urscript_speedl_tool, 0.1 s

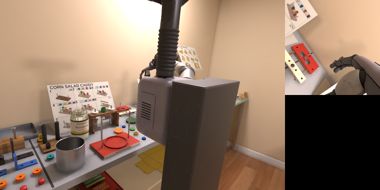R 31 169 1236, -3 100 4, -77 -5 63, 68, tips 13 -1 105, 20 80 105, 5 79 105, -8 34 56. Base. Camera 1317, 1 23 97, 100 -6 0

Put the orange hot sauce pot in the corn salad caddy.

speedl(in_tool([0.404, 0.291, 0.032, 0.03, 0.05, -0.83]), a=5)
rq_move(39)
set_thumb([0.000, 0.000, 0.000])
set_index([0.000, 0.000, 0.000])
set_middle([0.000, 0.000, 0.000])
set_ring([0.000, 0.000, 0.000])
set_base([0.000, 0.000, 0.00])
